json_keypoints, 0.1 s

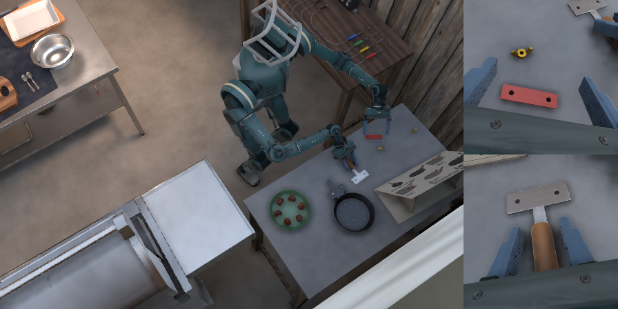R 619 -33 920, 78 -19 -59, -23 -97 0, 44. L 611 171 965, 49 -60 -64, -77 -64 0, 98. Base. Camera 788 -951 2849, -31 28 -91, 75 66 -6
{"right": {"points": [525.6, -10.0, 991.3, 626.9, -1.5, 920.1, 611.9, -63.7, 920.0]}, "left": {"points": [552.1, 242.6, 1041.3, 565.4, 133.5, 965.1, 656.4, 208.6, 964.9]}, "base": [0.0, 0.0, 0.000]}

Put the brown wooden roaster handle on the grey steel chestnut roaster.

{"right": {"points": [525.6, -10.2, 990.8, 622.3, -21.1, 919.6, 616.7, -44.4, 919.6]}, "left": {"points": [552.1, 242.7, 1041.3, 565.4, 133.6, 965.1, 656.5, 208.7, 964.9]}}
